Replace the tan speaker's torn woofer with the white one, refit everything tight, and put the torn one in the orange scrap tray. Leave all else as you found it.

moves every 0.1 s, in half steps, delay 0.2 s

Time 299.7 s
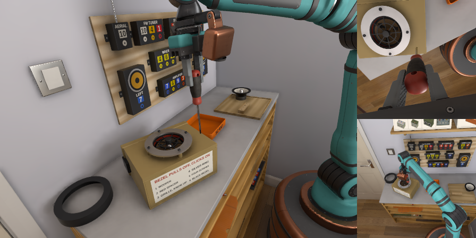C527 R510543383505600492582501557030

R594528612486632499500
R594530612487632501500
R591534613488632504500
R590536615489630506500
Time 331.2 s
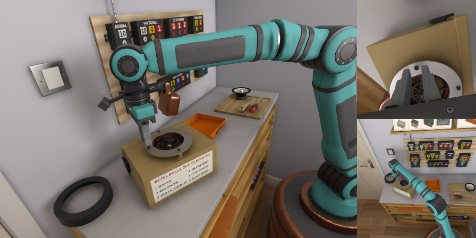C527 R468580368500600500454500589018

hold
hold
R503496503
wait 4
R506508502
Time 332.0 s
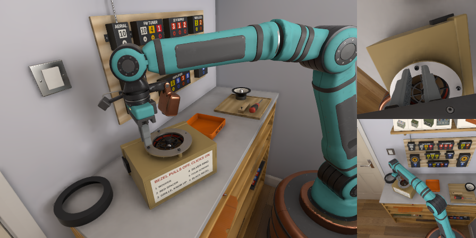C527 R468580368500600500453500589018

R505520504
R505528504
R506530502
R506522502
hold
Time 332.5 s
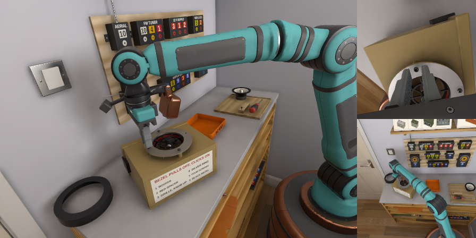C527 R468582368500600500453500589018

hold
hold
R502498501500500500482
hold
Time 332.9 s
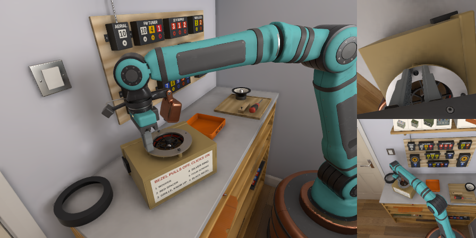C527 R469585368500600500453500589018

hold
hold
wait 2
R502494501500456500500
R502492501500412500500
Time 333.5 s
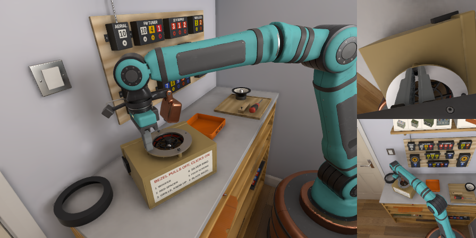C527 R468585368500600500453500588008

R502492501500374500500
R502492501500360500500
R502492501500354500500
R502492501500354500500
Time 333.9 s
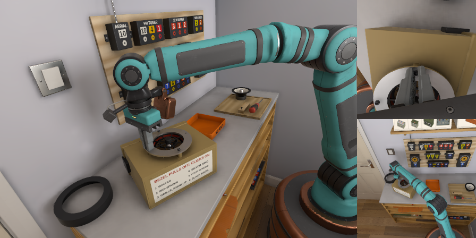C527 R468585368500600500419500559008

R502492501499354502500
R502492501499354502500
R502492501499354502500
R502492501499352502500
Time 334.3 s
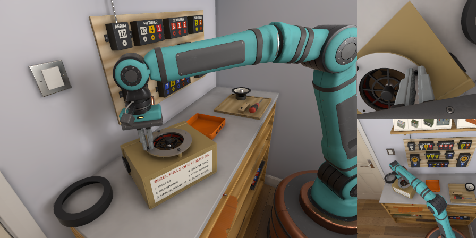C527 R468585368500600500401500483008

R502492501500352500500
R502492501500352500500
R502492501500354500500
R502492501498362499500
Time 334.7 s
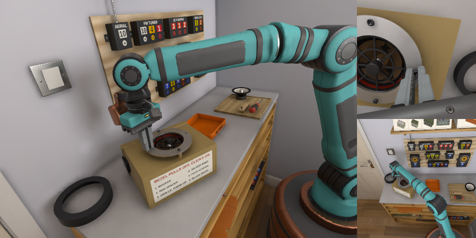C527 R468585368500600500445500417008

R502492501498398499500
hold
hold
hold
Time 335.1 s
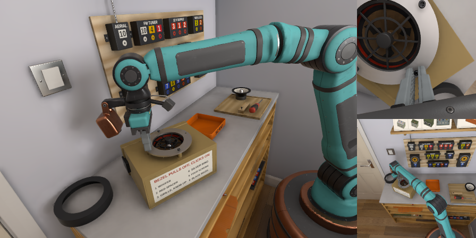C527 R468585368500600500510500401008

hold
hold
R502492501500454500500
R504492500500410500500
R504492500500374500500
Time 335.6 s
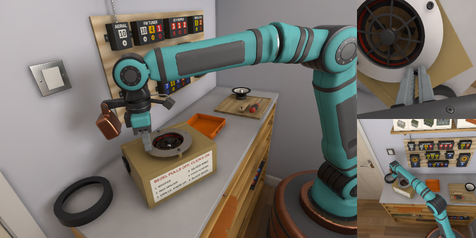C527 R468585368500600500516500401008

R504492500498360499500
R504492500498356499500
R504492501498354499500
R504492501500354500500
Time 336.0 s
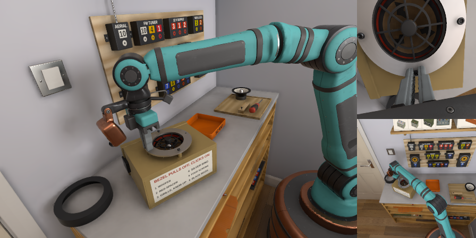C527 R468585368500600500574500432008

R504492501500354500500
R504492501500354500500
R504492501500354500500
R504492501501354498500
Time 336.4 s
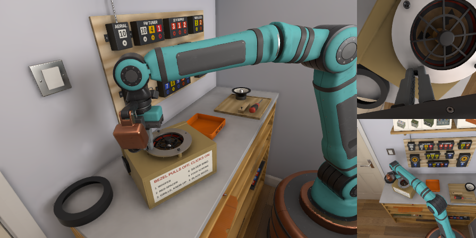C527 R468585368500600500600500496008

R504492501501352498500
R504492501501352498500
R504492501500360500500
R504492501500398500500
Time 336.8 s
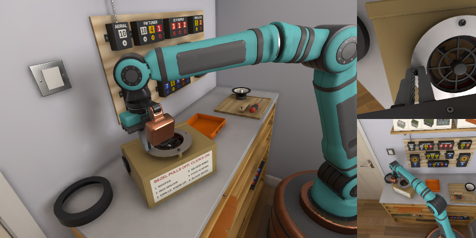C527 R468585368500600500572500569008

hold
hold
R504492501500492500500
hold
